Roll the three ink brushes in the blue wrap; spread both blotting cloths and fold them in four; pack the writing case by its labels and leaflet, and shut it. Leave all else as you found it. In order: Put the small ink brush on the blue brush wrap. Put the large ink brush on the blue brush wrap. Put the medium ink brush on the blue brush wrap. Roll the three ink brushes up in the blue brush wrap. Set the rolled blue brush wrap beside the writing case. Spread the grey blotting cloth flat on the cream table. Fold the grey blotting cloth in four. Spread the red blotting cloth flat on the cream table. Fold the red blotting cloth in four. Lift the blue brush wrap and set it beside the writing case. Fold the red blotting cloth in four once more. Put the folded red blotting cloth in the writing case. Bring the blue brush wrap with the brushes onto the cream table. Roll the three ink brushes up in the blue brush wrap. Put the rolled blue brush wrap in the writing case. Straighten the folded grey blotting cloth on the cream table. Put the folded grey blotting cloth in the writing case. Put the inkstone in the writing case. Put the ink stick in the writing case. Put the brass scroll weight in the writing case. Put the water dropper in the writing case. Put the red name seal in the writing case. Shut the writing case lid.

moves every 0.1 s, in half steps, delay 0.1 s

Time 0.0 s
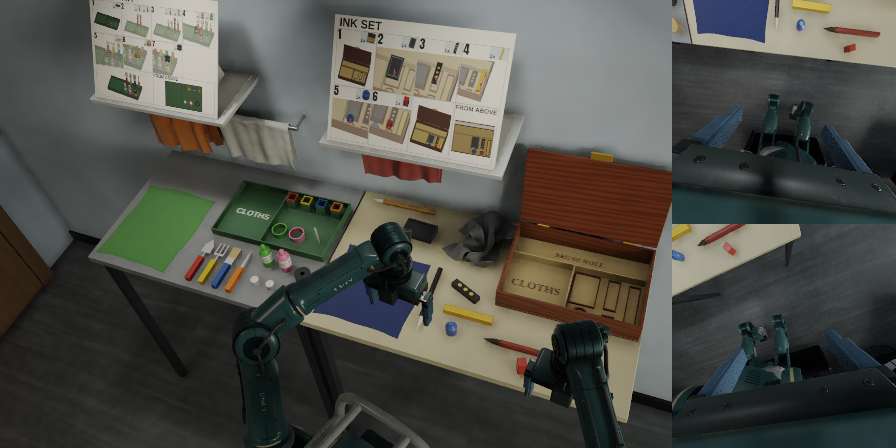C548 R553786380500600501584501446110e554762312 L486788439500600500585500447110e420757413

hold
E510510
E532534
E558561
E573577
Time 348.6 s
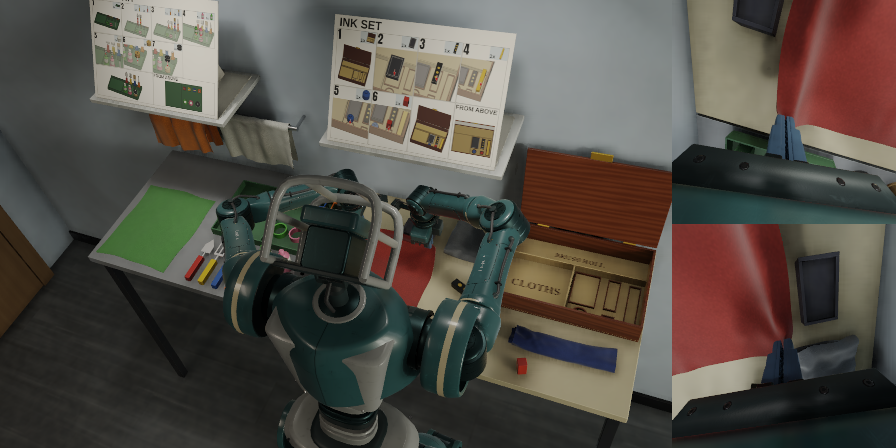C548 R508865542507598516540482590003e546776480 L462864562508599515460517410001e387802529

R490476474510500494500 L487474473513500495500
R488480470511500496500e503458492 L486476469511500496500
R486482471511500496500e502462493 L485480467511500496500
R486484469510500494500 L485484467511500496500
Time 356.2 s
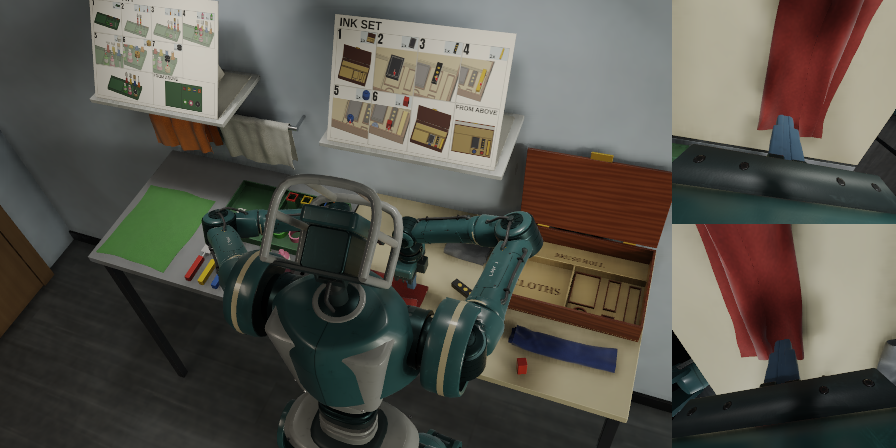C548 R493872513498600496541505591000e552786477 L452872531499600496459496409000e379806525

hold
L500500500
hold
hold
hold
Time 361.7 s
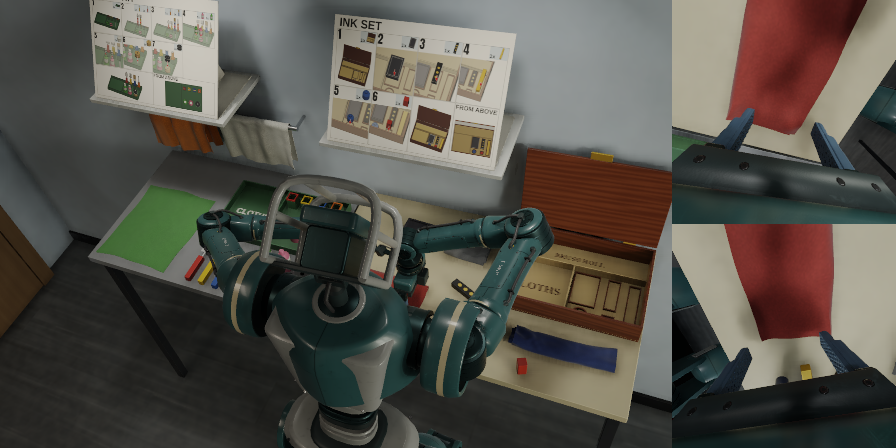C548 R495864498499600498541503591094e559778472 L451867519499600498471497404075e376805524

R560466472501500497497 L527490492503476501494
R567468469 L531490490503474501500
R573470467502500499497 L532490489502470499495
R578472463e557472426 L535490491502468499500
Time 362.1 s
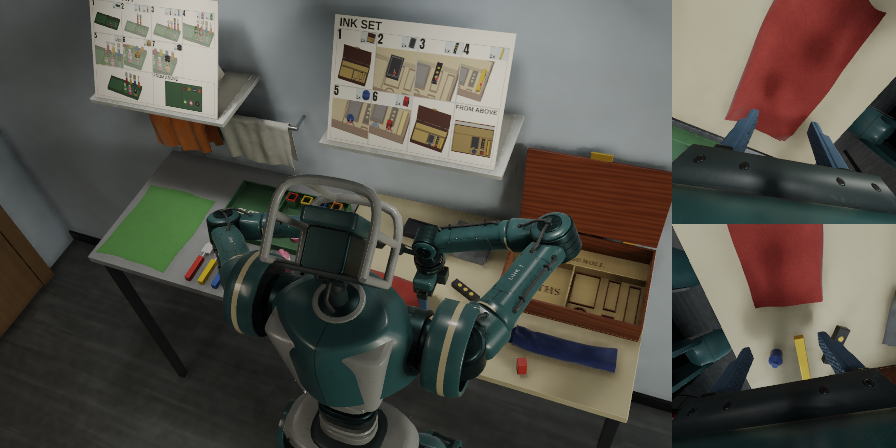C548 R511856491499600499541501591088e571773460 L458865517499600499493499400064e383807526

R580472462500500500497 L536492488503468501495
R580474462499500498500 L536492488503468501500
R580478462499500498497 L536494488501468502495
R576482464 L537494490501468502500
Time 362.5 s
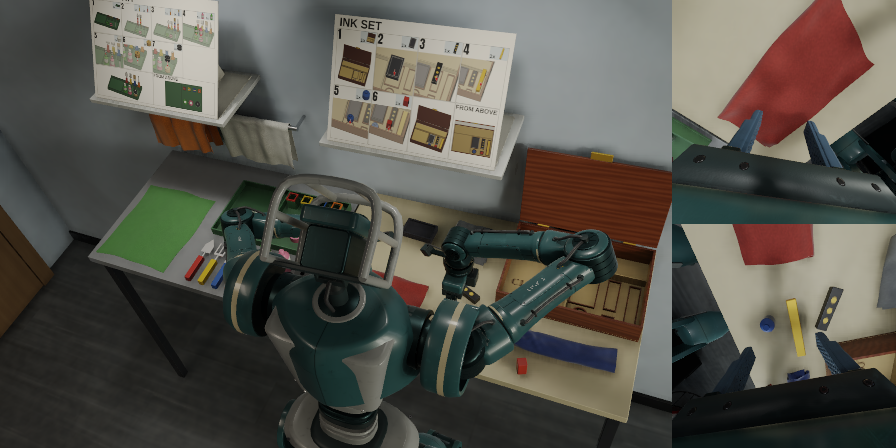C548 R525851484500600500541501591082e582769442 L464863515498600500514501401054e391810528

R573486467 L536496488503470501496
R567490469 L534498489503470501500
R562494472500500500497e517502427 L532500489502472499497
R556498474 L530502488502472499500
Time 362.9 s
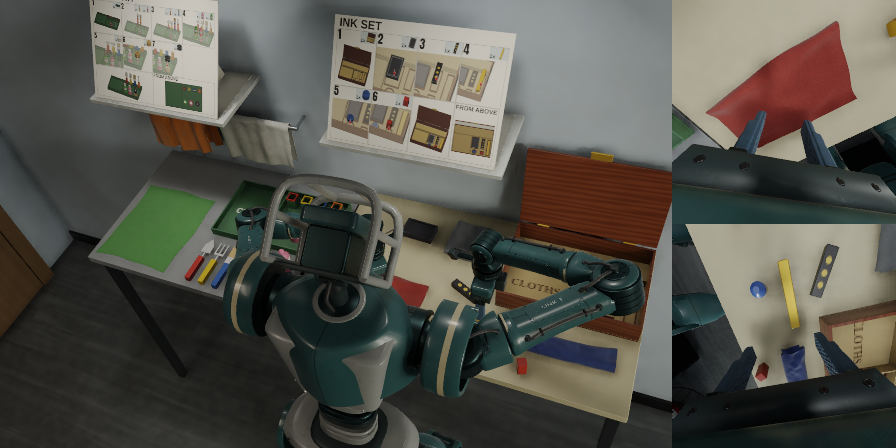C548 R540849477500600499541501591079e588770424 L472863512497600501535502406047e400812529

R553500475 L530504488502472499496
R554502474 L532506488501470502500
R556506474501500497497 L534508489501468502497
R556506474 L534512487502468499500
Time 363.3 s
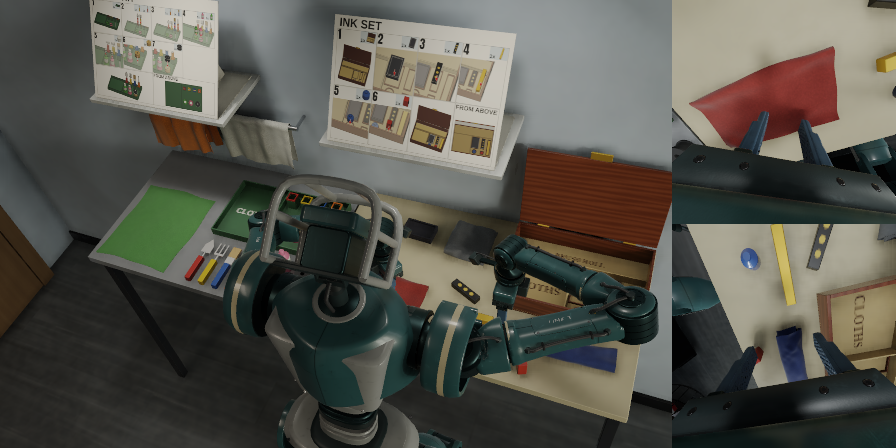C548 R551849472500600500541500591076e590773411 L478864510496600501554503416040e408815528

R555506476500500500500 L534514487502468499497
R553508477 L534516487503468501500
R553510475 L536516488503466501500
R551510476 L534518487502468499500
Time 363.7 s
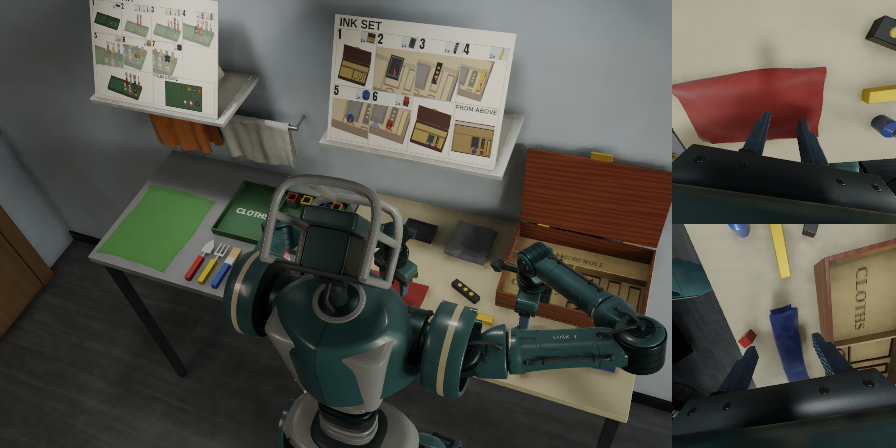C548 R562851467499600500541500591076e589777399 L485867507495600502573505431037e416819525

R547508477499500498497 L531518486502470499496
R544508481 L529516486502472499500e531508490
R540508482 L528516489503474501500
R535506484 L525514492503478501500
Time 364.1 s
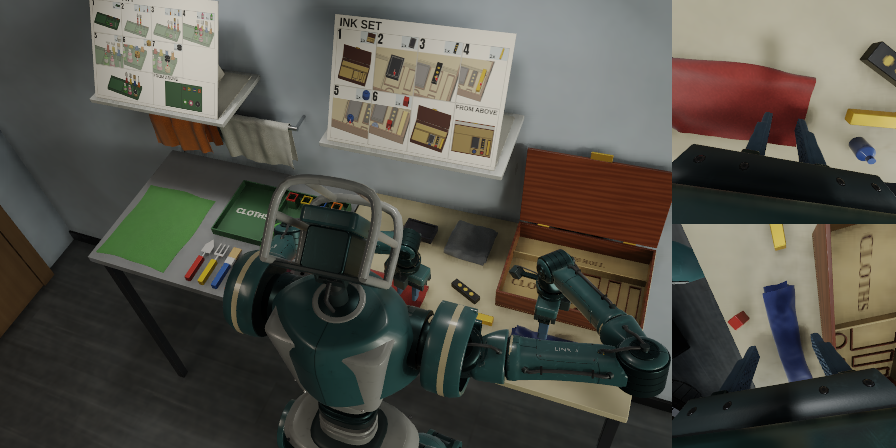C548 R573853462500600499541501591073e588780391 L492871504494600503586507450033e422822523

R529506486 L519512493502482499497
R523504489 L515510494502486499500
R519504493 L511506496500488500500
L506504498
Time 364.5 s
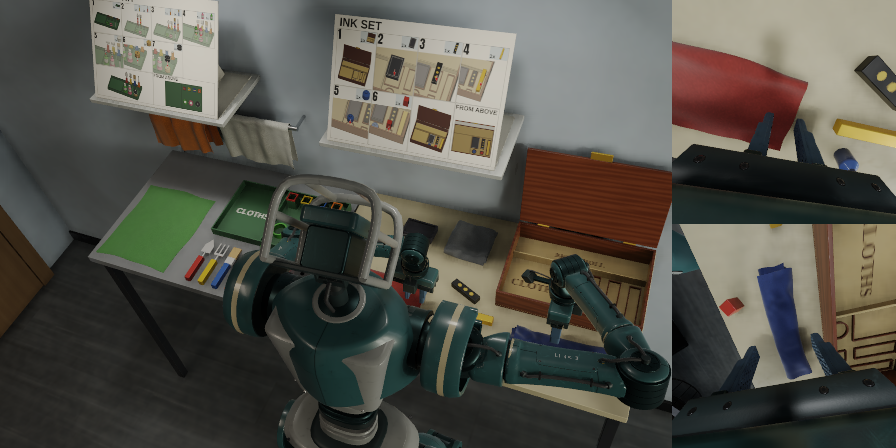C548 R577854460500600499541501591073e587782387 L495873503494600503591507458030e426823521

hold
R500498500
hold
R500500500 L502500499500500500503
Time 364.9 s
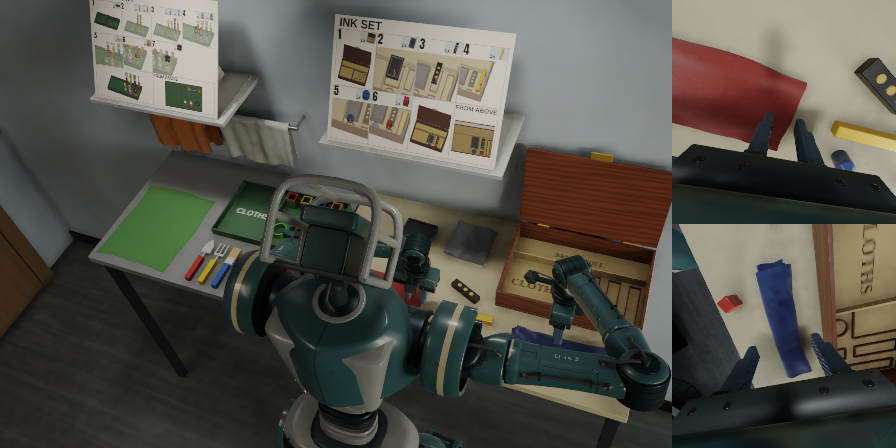C548 R577854460500600499541500591073e587782387 L495873503494600503591507459030e426824521

L502504499500504500500
L503510501500508500500
L503514501500510500500
L504516500500508500500
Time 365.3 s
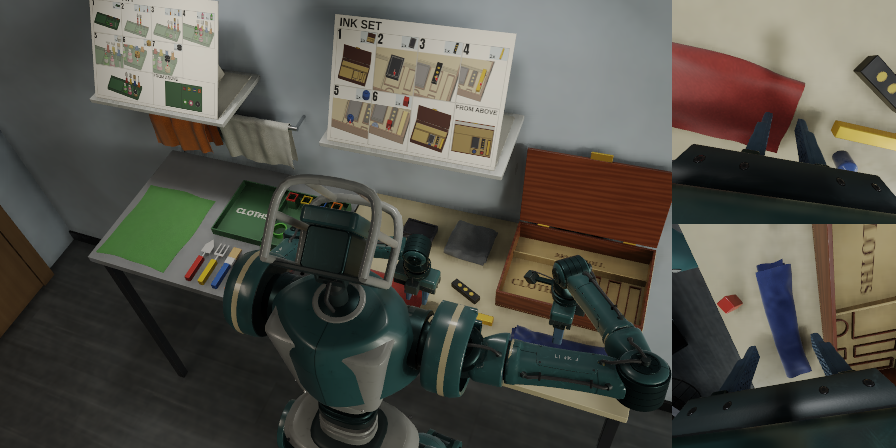C548 R577854460500600499541500591073e587782387 L496875503494600503589507455033e426824520

L504516500500506500500
L502516499500504500503
L498514501500504500500
L498512501
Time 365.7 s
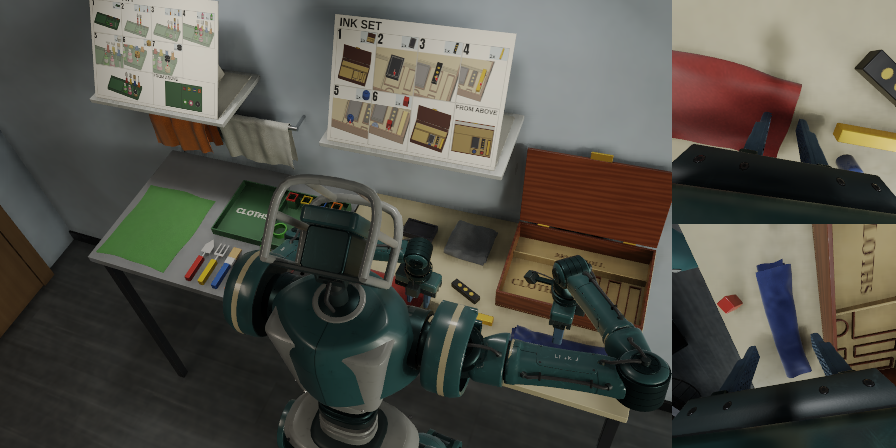C548 R577854460500600499541500591073e587782387 L496878503494600503587507452036e427825520

hold
hold
L498504501500500500493
L496502501500500500486
L493502503
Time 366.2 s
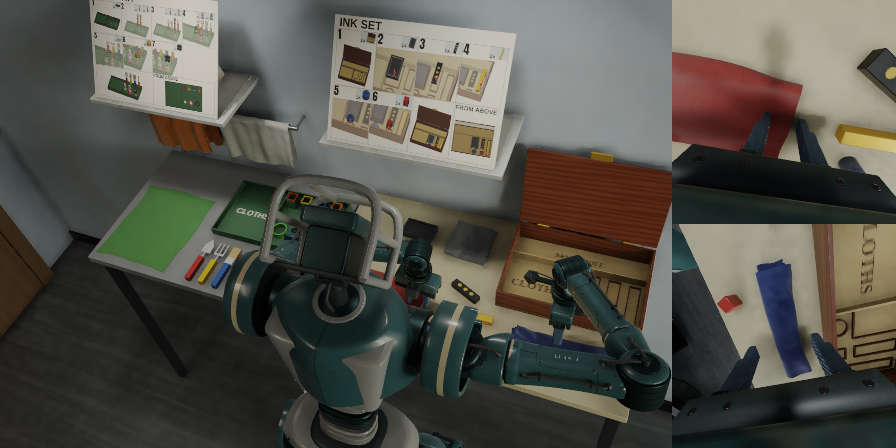C548 R577854460500600499541500591073e587782387 L496878503494600503587506451032e426825520

L493502503500500500490
L495502504
L495502504500500500491
L493502503
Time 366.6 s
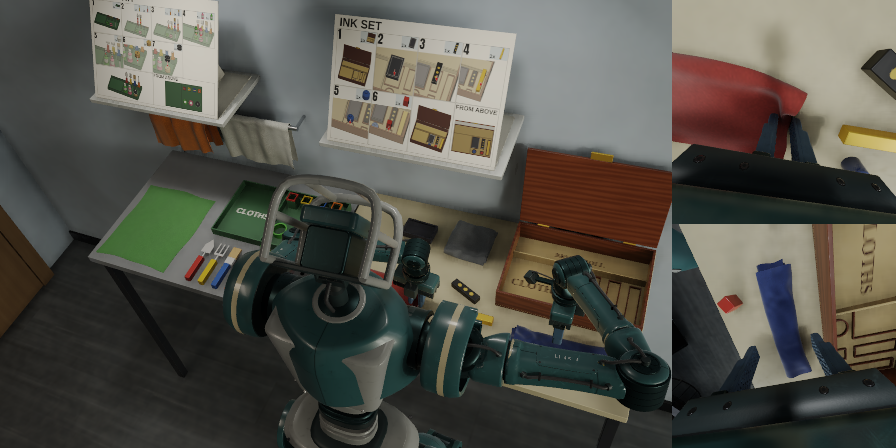C548 R577854460500600499541500591073e587782387 L495878504494600503587507451015e425825520

L493504503498500501495
L493504503498500501495
L493504503
hold
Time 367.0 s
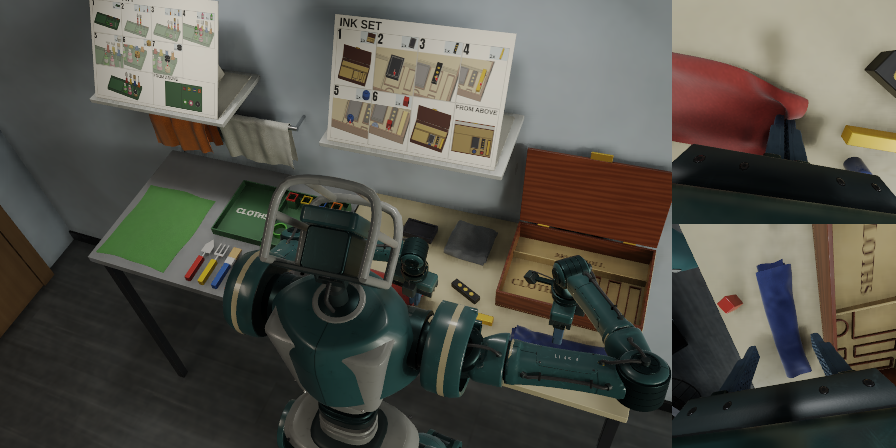C548 R577854460500600499541500591073e587782387 L494878504494600503587506451003e424825521

hold
hold
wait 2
L494492502499498498500
L493480503499498496500
